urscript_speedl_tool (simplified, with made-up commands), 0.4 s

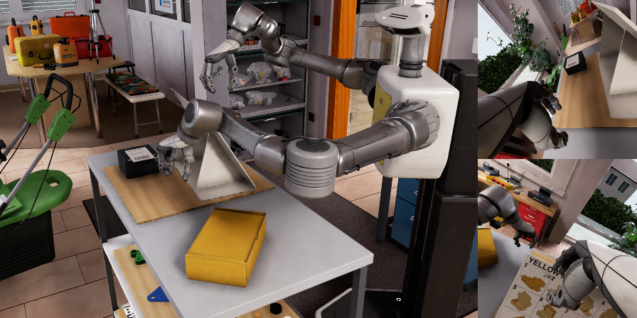R -62 352 1401, 4 99 -13, -94 0 -34, 43, tips 14 21 134, 25 80 136, 7 81 135, -11 44 71. L -185 540 1172, -3 100 6, 83 6 -56, 45, tips 14 -22 133, 25 -84 135, 7 -83 135, -11 -43 70. Base. Camera 692, -1 39 92, 100 2 0

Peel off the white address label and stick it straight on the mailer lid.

right: speedl(in_tool([0.002, -0.001, 0.000, 0.00, 0.00, 0.00]), a=5)
right: rq_move(150)
right: set_thumb([0.000, 0.000, 0.000])
right: set_index([0.000, 0.000, 0.000])
right: set_middle([0.000, 0.000, 0.000])
right: set_ring([0.000, 0.000, 0.000])
left: speedl(in_tool([0.071, -0.156, 0.055, -0.49, 0.00, 0.38]), a=5)
left: rq_move(153)
left: set_thumb([0.001, -0.013, 0.000])
left: set_index([0.000, 0.011, 0.000])
left: set_middle([0.000, 0.011, -0.001])
left: set_ring([0.000, 0.000, 0.004])
set_base([-0.001, 0.001, -0.001])
